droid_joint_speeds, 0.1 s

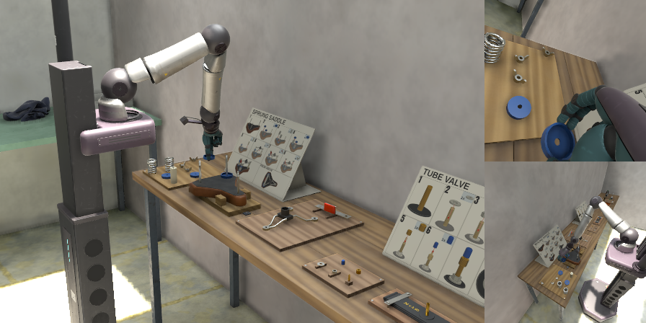R joints 19 67 35 107 -21 -8 -44, 493 175 113, 1 2 -100, 55 83 2, 43, tips 15 15 124, 24 72 125, 6 73 125, -10 41 58, -21 41 53. Torso joints 891. Base. Camera -670 -1841 867, 52 79 -32, 83 -55 -1

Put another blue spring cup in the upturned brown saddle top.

[0.63, -0.33, 0.19, 0.60, -0.21, 0.00, -0.07, 0.71, 0.000, 0.000, 0.000, 0.000, 0.000, 0.000, 0.000, 0.000, 0.000, 0.000, 0.000, 0.000, 0.000, 0.000, 0.000, 0.000, 0.000, 0.000, 0.00]
